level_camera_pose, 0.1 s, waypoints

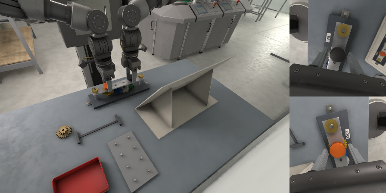R -154 468 527, 0 100 0, -52 0 85, 56. L -43 462 593, 0 100 0, 52 0 -86, 56. Base. Camera 1401, 5 71 70, 100 -6 0
R461617382500600500448500585056 L489615398500600500552500414056 B500500500

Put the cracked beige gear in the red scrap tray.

R461613382500600500448500585056 L489611399
